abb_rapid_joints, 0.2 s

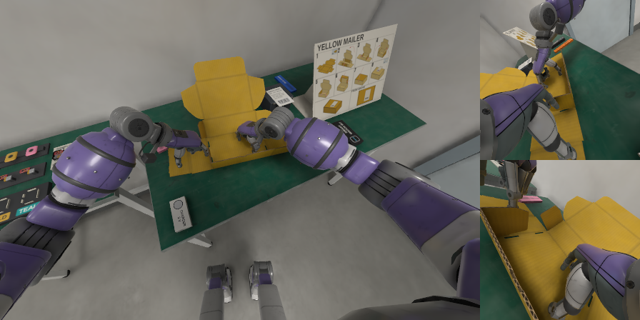R joints 62 31 -57 92 40 -55 13, 529 -56 796, 0 0 -100, 80 60 1, 45, tips 11 6 122, 15 89 124, 6 44 74, -10 40 66. L joints 47 38 -30 109 60 -77 -26, 445 135 847, -4 6 -100, -45 89 8, 56, tips 15 3 125, 15 -94 126, 6 -44 74, -10 -40 66. Torso joints 448. Base. Head -4 59. Camera 145 -4 1317, 52 -4 -86, -7 -100 0
T_ROB_R: MoveAbsJ [62.5,30.9,-57.5,92.1,39.8,-54.6,13.5], vmax, fine, tool0;
T_ROB_R: g_MoveTo 44.8;
T_ROB_R: Set_thumb [11.2,6.4,122.5];
T_ROB_R: Set_index [15.1,88.7,123.9];
T_ROB_R: Set_middle [6.5,43.7,73.8];
T_ROB_R: Set_ring [-9.9,40.2,66.1];
T_ROB_L: MoveAbsJ [46.9,38.1,-30.3,108.6,60.3,-76.9,-25.9], vmax, fine, tool0;
T_ROB_L: g_MoveTo 56.4;
T_ROB_L: Set_thumb [14.9,2.5,124.5];
T_ROB_L: Set_index [15.0,-93.9,125.9];
T_ROB_L: Set_middle [6.1,-43.8,74.3];
T_ROB_L: Set_ring [-10.2,-40.5,65.9];
Set_torso [448.0];
Set_base [0.0,0.0,0.0];
Set_head [-4.0,58.9];

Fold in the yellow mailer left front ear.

T_ROB_R: MoveAbsJ [62.2,30.3,-58.1,90.5,39.8,-54.6,13.1], vmax, fine, tool0;
T_ROB_R: g_MoveTo 30.0;
T_ROB_R: Set_thumb [11.4,8.1,122.1];
T_ROB_R: Set_index [15.7,84.4,124.6];
T_ROB_R: Set_middle [6.5,44.0,73.6];
T_ROB_L: MoveAbsJ [48.2,32.6,-34.4,109.2,53.6,-77.1,-20.4], vmax, fine, tool0;
T_ROB_L: g_MoveTo 57.3;
T_ROB_L: Set_thumb [15.0,2.2,124.2];
T_ROB_L: Set_index [14.8,-95.8,125.0];
T_ROB_L: Set_middle [6.1,-43.8,74.8];
T_ROB_L: Set_ring [-10.2,-40.5,65.6];
